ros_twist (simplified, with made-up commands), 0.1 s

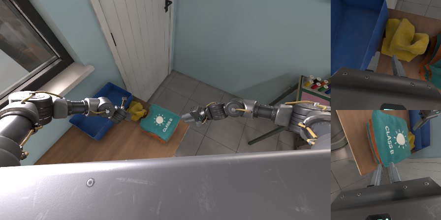R 445 -140 134, 19 66 -72, 41 61 67, 21. L 528 237 76, 48 8 -87, -40 -87 -30, 34. Base. Camera 115 -4 855, 48 -3 -88, -6 -100 0

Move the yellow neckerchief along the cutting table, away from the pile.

right_twist: {linear: {x: 0.000, y: 0.000, z: 0.000}, angular: {x: 0.00, y: 0.00, z: 0.00}}
right_gripper: {position: 0.021}
left_twist: {linear: {x: -0.004, y: -0.013, z: -0.004}, angular: {x: -0.30, y: 0.07, z: 0.30}}
left_gripper: {position: 0.034}
cmd_vel: {linear: {x: 0.000, y: 0.000}, angular: {z: 0.00}}
